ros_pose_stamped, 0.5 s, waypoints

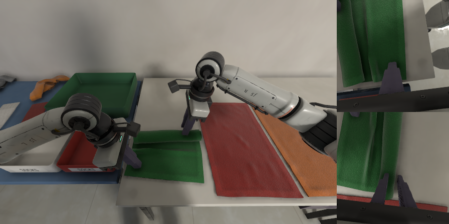R 469 -64 866, 0 16 -99, 100 0 0, 24. L 340 106 840, 0 -26 -97, -100 0 0, 0. Base. Head 0 46. Camera 151 0 1285, 70 0 -72, 0 -100 0
right_pose: {position: {x: 0.4690, y: -0.0641, z: 0.8659}, orientation: {x: -0.705, y: -0.705, z: -0.056, w: 0.056}}
right_gripper: {position: 0.0238}
left_pose: {position: {x: 0.3403, y: 0.1060, z: 0.8399}, orientation: {x: 0.702, y: -0.700, z: 0.091, w: 0.091}}
left_gripper: {position: 0.0000}
base: {forward: 0.0000, left: 0.0000, turn_left: 0.000}
head: {pan: 0.001, tilt: 0.799}

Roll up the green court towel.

right_pose: {position: {x: 0.4690, y: -0.0641, z: 0.8657}, orientation: {x: -0.705, y: -0.705, z: -0.056, w: 0.056}}
left_pose: {position: {x: 0.3340, y: 0.1036, z: 0.8369}, orientation: {x: 0.702, y: -0.700, z: 0.091, w: 0.091}}
left_gripper: {position: 0.0003}
head: {pan: 0.001, tilt: 0.798}
